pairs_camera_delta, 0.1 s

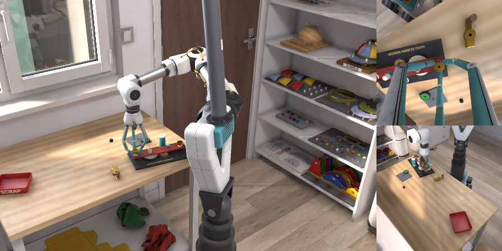R -240 114 1876, -1 87 48, -94 -17 28, 23, tips 0 -19 199, 17 6 199, -14 11 199. Base. Camera 1854, 1 -87 -49

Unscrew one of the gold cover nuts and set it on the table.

position x=+1 y=+0 z=+1 rotation rx=+0.7 ry=-30.2 rz=-16.8 grip=-15 thumb thumb_x=+0 thumb_y=+11 thumb_z=-4 index index_x=-18 index_y=-7 index_z=-6 middle middle_x=+14 middle_y=-9 middle_z=-5
